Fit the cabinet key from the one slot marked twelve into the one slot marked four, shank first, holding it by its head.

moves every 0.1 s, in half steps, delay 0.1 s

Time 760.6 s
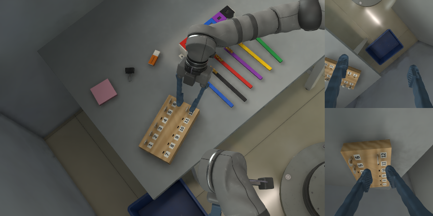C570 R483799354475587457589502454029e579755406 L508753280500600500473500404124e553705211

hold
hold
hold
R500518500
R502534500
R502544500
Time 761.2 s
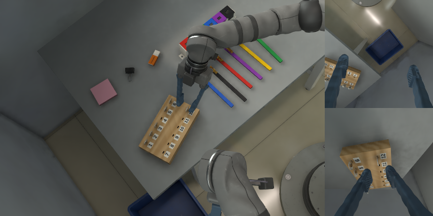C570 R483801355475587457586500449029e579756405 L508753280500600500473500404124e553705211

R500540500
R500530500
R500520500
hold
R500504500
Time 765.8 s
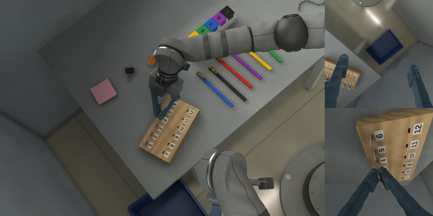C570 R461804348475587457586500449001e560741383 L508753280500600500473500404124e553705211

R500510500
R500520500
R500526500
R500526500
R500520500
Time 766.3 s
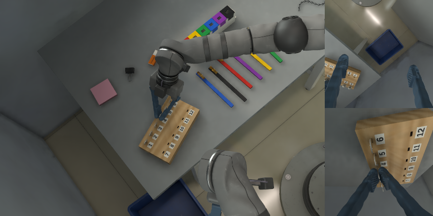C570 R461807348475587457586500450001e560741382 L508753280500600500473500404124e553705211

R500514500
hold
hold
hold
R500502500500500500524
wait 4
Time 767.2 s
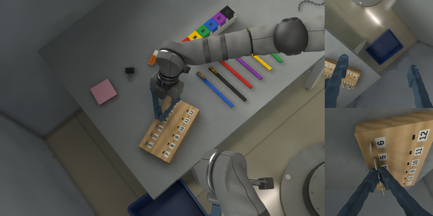C570 R461809348475587457586500449005e560742381 L508753280500600500473500404124e553705211

hold
hold
R500500500
R500492500
R500478500
R500456500
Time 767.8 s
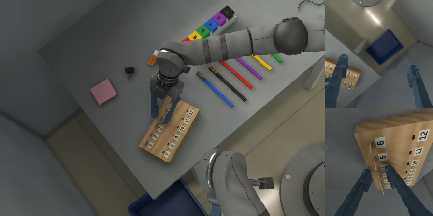C570 R461809348475587457586500449030e560742381 L508753280500600500473500404124e553705211

R500430500
R500414502
R500408500
R500420500
R502440500
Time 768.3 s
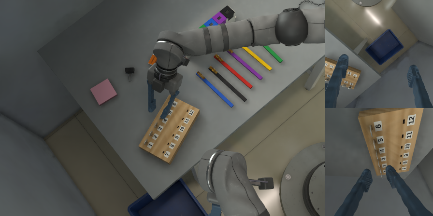C570 R461793349474587457586501449030e561739386 L508753280500600500473500404124e553705211

R500464500
R500482500
hold
hold
hold
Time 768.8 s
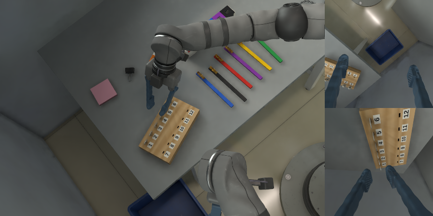C570 R461787348475587457586500449030e560736388 L508753280500600500473500404124e553705211

R500500500
hold
hold
hold
hold
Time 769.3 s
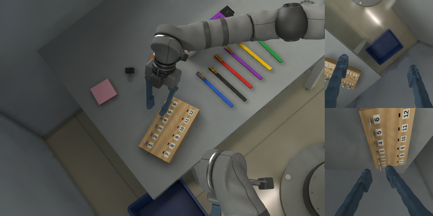C570 R461787348475587457586500449030e560736388 L508753280500600500473500404124e553705211

hold
hold
hold
hold
hold
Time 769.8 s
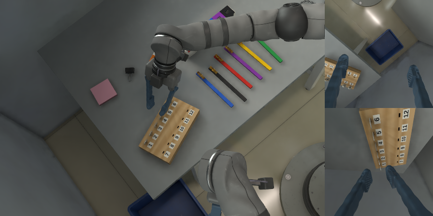C570 R461787348475587457586500449030e560736388 L508753280500600500473500404124e553705211

done
